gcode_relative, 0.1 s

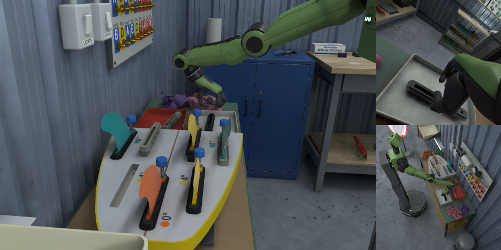R 474 -439 77, -1 -4 -100, -100 5 1, 12, tips 17 28 106, 18 66 107, 7 43 74, -10 40 66. Base. Camera 464 786 485, 8 -93 -36, -100 -9 1

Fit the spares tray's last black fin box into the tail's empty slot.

G91 G1 X0.0 Y0.0 Z0.0 A0.0 B0.0 C0.0 S11.2
